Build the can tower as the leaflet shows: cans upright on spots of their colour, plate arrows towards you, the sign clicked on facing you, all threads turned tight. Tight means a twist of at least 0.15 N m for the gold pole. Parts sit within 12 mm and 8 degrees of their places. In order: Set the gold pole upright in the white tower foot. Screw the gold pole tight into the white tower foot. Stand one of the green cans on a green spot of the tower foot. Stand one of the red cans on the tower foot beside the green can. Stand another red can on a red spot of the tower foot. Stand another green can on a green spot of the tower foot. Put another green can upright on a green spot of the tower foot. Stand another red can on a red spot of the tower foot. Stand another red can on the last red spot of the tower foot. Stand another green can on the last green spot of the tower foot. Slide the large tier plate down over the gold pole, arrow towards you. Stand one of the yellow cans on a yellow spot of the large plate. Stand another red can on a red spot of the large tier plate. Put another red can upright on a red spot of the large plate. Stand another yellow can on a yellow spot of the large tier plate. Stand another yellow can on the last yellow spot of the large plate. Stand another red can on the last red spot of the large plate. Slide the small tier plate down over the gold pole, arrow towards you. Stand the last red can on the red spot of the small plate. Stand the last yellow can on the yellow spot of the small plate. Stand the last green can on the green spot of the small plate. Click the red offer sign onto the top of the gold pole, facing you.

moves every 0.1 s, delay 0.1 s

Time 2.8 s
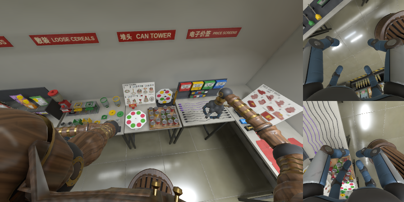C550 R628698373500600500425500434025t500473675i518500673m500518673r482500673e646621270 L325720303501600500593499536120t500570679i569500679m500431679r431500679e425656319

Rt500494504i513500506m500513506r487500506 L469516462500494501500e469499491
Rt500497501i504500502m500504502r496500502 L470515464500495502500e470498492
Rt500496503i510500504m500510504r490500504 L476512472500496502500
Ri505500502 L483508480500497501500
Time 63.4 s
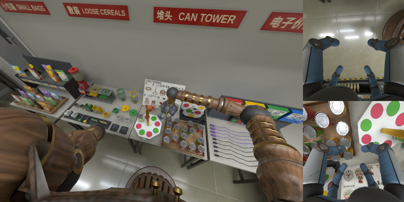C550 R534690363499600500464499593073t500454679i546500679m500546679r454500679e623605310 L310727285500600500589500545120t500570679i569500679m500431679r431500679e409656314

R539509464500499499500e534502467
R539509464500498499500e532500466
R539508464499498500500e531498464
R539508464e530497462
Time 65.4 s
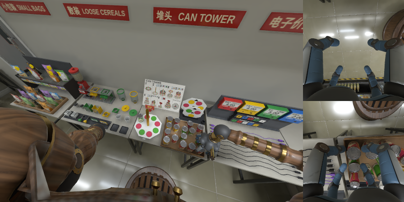C550 R596707307500600500455500589073t500454679i546500679m500546679r454500679e666597241 L310728285500600500589500545120t500570679i569500679m500431679r431500679e409656314

R498513496t500512500i488500500m500488500r512500500
R498515497t500511500i488500500m500488500r511500500
R500513498t500505499i493500498m500493498r507500498
R500508499t500511495i484500493m500484493r516500493
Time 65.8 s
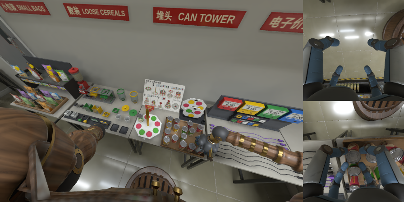C550 R595713306500600500455500589049t500466679i535500679m500535679r465500679e664601241 L310728285500600500589500545120t500570679i569500679m500431679r431500679e409656314

R500503499500501500500t500517491i476500487m500476487r524500487
Rt500519491i474500487m500475487r525500487
R500500499500500500500
Ri476500488
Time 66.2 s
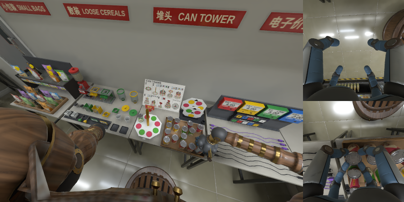C550 R595714306500600500456500590045t500468678i533500677m500533677r468500677e664602241 L310728285500600500589500545120t500570679i569500679m500431679r431500679e409656314

R500498499
R500489499e503491502
R500478499
R499464500
R496454500
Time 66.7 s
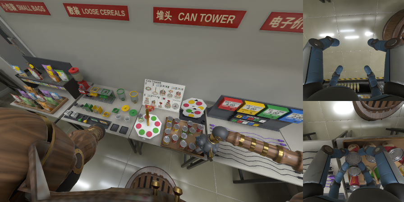C550 R595709306500600500455500590045t500468678i533500677m500533677r468500677e665598241 L310727285500600500589500545120t500570679i569500679m500431679r431500679e409656314

R488451502500499500500
R478455505e501481521
R467465508e496492533
R457477511e489505545
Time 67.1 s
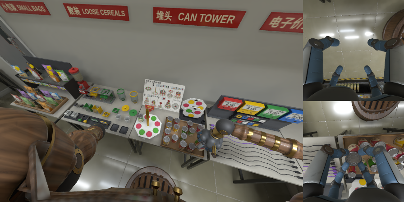C550 R590689308500600500455500589045t500468678i533500677m500533677r468500677e667588245 L310727285500600500589500545120t500570679i569500679m500431679r431500679e409656315

R451490513500499500500e483515552
R448499513500498501500e477520554
R448504512
R449507512500499500500
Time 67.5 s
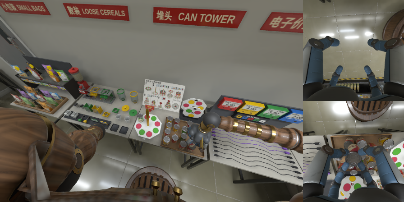C550 R567684314500600500453500588045t500468678i533500677m500533677r468500677e657596271 L310728285500600500589500545120t500570679i569500679m500431679r431500679e409656314

R449508513
R449507514501499501500
R449506514501498501500e461518543
R450505514e458514542
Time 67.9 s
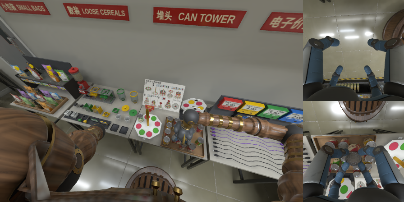C550 R544688320500600499452501588045t500468678i533500677m500533677r468500677e640606292 L310728285500600500589500545120t500570679i569500679m500431679r431500679e409656314

R450504514e456514538
R450503514e455514534
R449504513501499501500e454512532
R449504514e453510529
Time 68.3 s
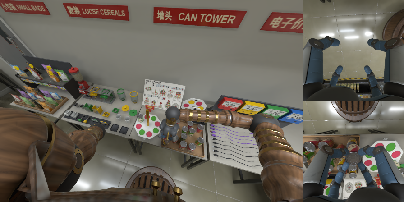C550 R525690326501600499451501587045t500468678i533500677m500533677r468500677e626611305 L310728285500600500589500545120t500570679i569500679m500431679r431500679e409656314

R450505514501499501500e452509526
R451505514e452507523
R451506515501499501500e451505521
R451506517e450504518
